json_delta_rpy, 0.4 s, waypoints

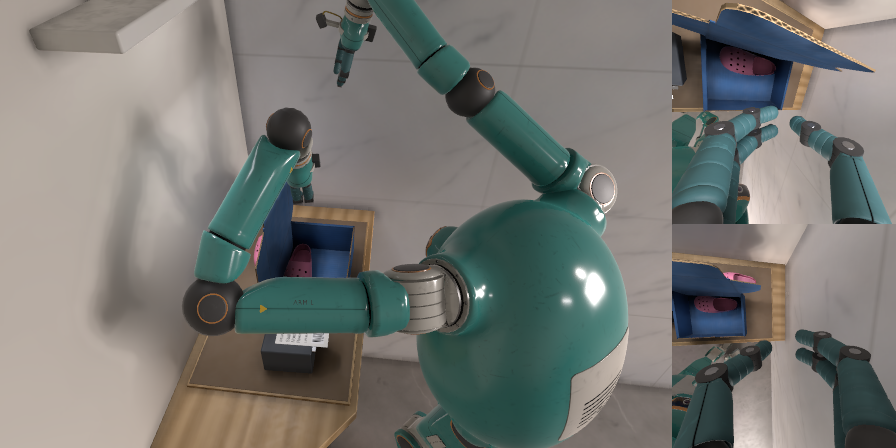R 538 32 497, 33 4 -94, 75 -61 24, 25, tips 0 -22 145, 12 21 146, -12 21 146. L 382 241 354, 41 -33 -85, 73 -43 52, 12, tips 0 15 145, 12 -14 146, -12 -14 146. Base. Camera -284 623 901, 62 -44 -65, -57 -82 0

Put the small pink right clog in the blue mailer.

{"right": {"position": {"x": 0.5, "y": -1.2, "z": -0.3}, "rotation": {"roll": -0.1, "pitch": 0.0, "yaw": 0.0}, "thumb": {"thumb_x": 0.0, "thumb_y": -0.8, "thumb_z": 0.0}, "index": {"index_x": 0.0, "index_y": 0.9, "index_z": -0.2}, "middle": {"middle_x": 0.0, "middle_y": 0.9, "middle_z": -0.2}}, "left": {"position": {"x": 0.4, "y": -0.8, "z": 0.0}, "rotation": {"roll": 0.0, "pitch": -0.1, "yaw": 0.0}, "thumb": {"thumb_x": 0.0, "thumb_y": -0.2, "thumb_z": -0.1}, "index": {"index_x": 0.0, "index_y": -0.1, "index_z": 0.0}, "middle": {"middle_x": 0.0, "middle_y": -0.4, "middle_z": 0.0}}, "base": {"forward": 2.3, "left": 41.5, "turn_left": -7.5}}
